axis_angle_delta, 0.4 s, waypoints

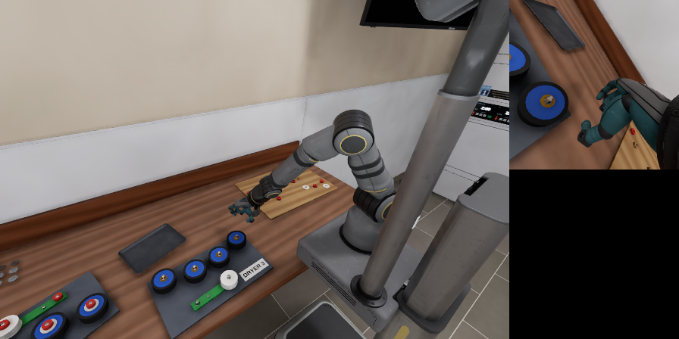R 394 264 905, 0 0 -100, 92 39 1, 30, tips 13 10 91, 13 69 91, 5 37 62. Base. Camera -183 633 1540, 69 -51 -51, -58 -81 3

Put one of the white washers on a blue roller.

position: 2.8 -16.0 -1.0; rotation: -0.01 0.01 -1.00 12.8; gripper: 3.0; thumb: 0.0 -0.1 0.1; index: 0.0 0.0 0.1; middle: 0.0 -0.1 0.0
base: 0.0 0.0 0.0
